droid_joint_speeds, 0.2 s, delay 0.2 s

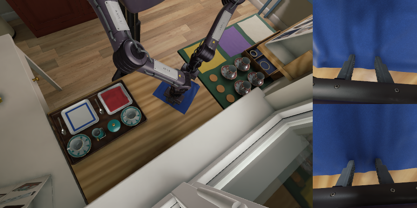R joints 69 13 -115 65 -55 -7 36, 478 -80 13, 0 1 -100, 95 32 0, 41. L joints 66 25 -112 83 -55 -18 75, 413 113 13, 0 0 -100, -95 -31 0, 39. Torso joints 855. Base. Camera 627 -450 886, -20 30 -93, 63 77 12

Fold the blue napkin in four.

[0.00, 0.00, 0.00, -0.01, 0.00, 0.00, 0.00, 0.66, -0.01, -0.01, 0.00, -0.01, 0.01, 0.00, -0.01, 0.65, 0.000, 0.000, 0.000, 0.00]
